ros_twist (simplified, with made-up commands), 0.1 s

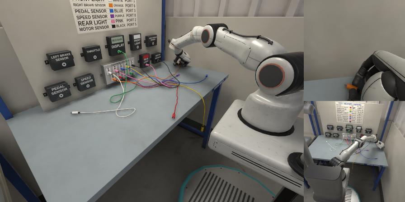R 776 -575 -1, 46 -22 -86, -43 -90 0, 1, tips 26 50 154, 26 80 157, 9 64 89, -14 61 79, -31 60 72. Base. Camera 86 584 422, 57 -64 -52, -76 -65 -2

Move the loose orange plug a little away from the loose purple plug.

twist: {linear: {x: 0.000, y: 0.000, z: 0.000}, angular: {x: 0.00, y: 0.00, z: 0.00}}
gripper: {position: 0.011}
thumb: {thumb_x: -0.006, thumb_y: -0.042, thumb_z: 0.000}
index: {index_x: -0.005, index_y: 0.049, index_z: -0.005}
middle: {middle_x: 0.000, middle_y: -0.005, middle_z: 0.039}
ring: {ring_x: 0.001, ring_y: -0.005, ring_z: 0.012}
little: {little_x: -0.001, little_y: -0.025, little_z: 0.026}
cmd_vel: {linear: {x: 0.000, y: 0.000}, angular: {z: 0.00}}
